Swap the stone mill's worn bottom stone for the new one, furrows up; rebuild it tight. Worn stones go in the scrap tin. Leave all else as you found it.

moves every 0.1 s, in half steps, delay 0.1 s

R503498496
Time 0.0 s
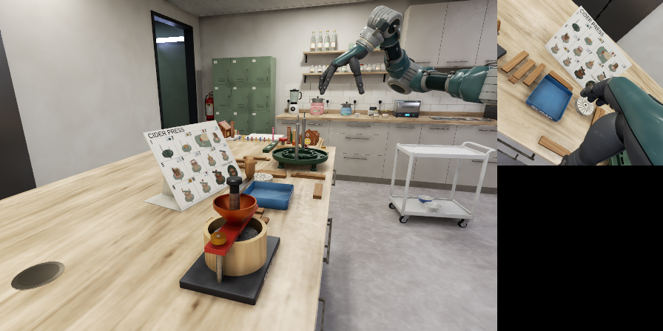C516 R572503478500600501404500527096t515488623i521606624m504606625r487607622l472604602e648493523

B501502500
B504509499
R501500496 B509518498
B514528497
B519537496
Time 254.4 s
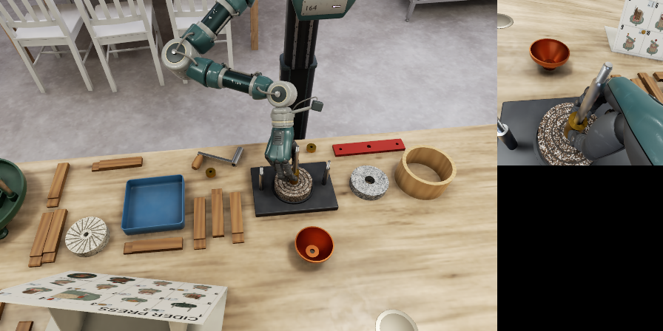C553 R528704399533593484457500410018t515533623i525565625m506565624r490540562l479540556e450658471

Rt505536481i495479492m498478490r500500497l500500498
Rt506533484i497481493m495481492l500500498
Rt507527489i498485495m496484494r500501497l500500498
R501488503t506519493i499489496m499488495r500501497l500501498
R501470503t506515495i498491497m499490496l500501498
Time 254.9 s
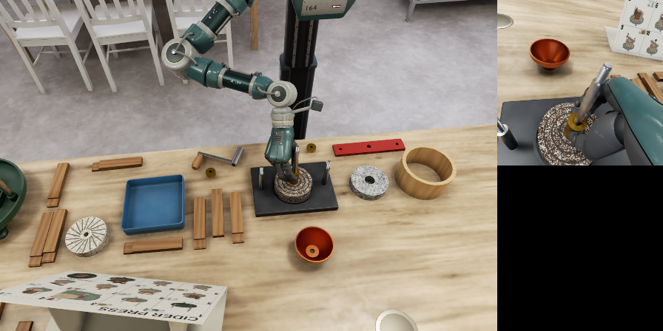C553 R528704399533593484457500410018t514532623i524565625m507565625r490540558l479540553e450658471

R502446501r500501498e492476490
R503428502t504517495i498489497m500490496l500501499e491468484
R503418502t503525490i498485495m500487494r499502499
R503418502t504532486i498481494m499484493
R503418502m499483492
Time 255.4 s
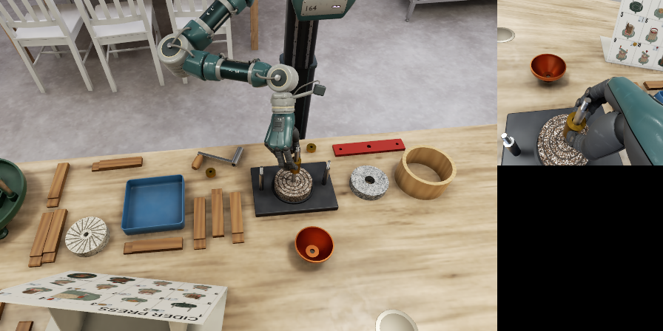C553 R528689399534593484457500410019t516531624i523566625m506564625r490542556l478541551e449653468

R502418504t505533485i498481493m499482492
R501418503
R501420503t505531487i497482494m499483492e499464480
R501426503t504529489i497483495m499484493e499466484
R495436504t504526490i498485495m500485494e496470492
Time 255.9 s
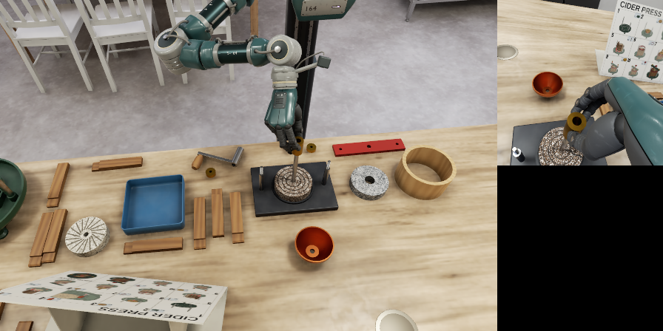C553 R528667399534593484457500410018t515531624i523565625m505564625r490543556l478541551e449644463

R475454507500498500500t504524491m500487494
R447478514502494501500t503521493i499487496m500488495
R422496519500492500500t503518494i498489497m499490495
R406508523500490500500t503517495i498490497m500491496
R406524523500486500500t503516495i498491497
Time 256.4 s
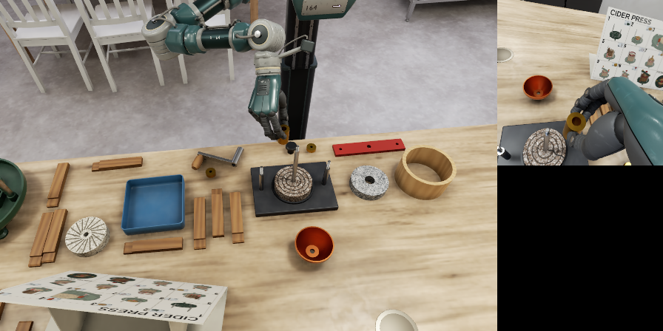C553 R513662402534593486461500408019t516530624i524565626m506564625r490543556l478541551e437637476

R418546521500484500500t502517495i499490497
R433570517501484498500t502520494i499489497m499490496
R448586513501484498500t502522492i498488496m499489495
R459594510500484500500
R464596509500484500500
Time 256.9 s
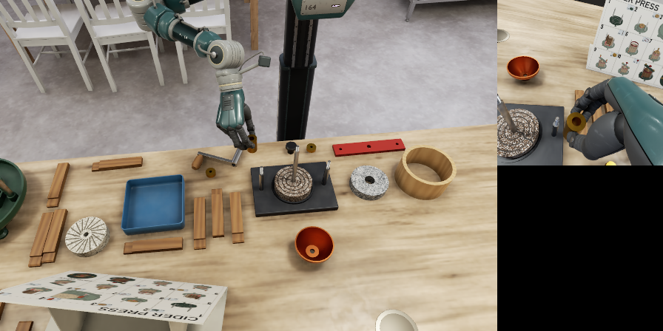C553 R497678405536593491474501403019t515530624i524565625m506564625r490543556l478541551e428630493

R463596508500484500500
R462596510498486499500t503523492i499487496m500488495
R462596510498488499500m500488494
R464592509499488502500t503524491
R473578508499490502500t503523492
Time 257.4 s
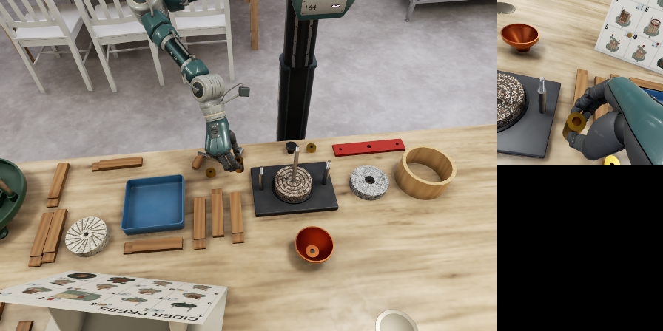C553 R486703407537593495487500401019t515531624i524565625m506564625r490543556l478541551e427630499

R483558508
R492540504t503522492
R501528503
R503518502500500500500t503521493i498488496m499488495
R503506502
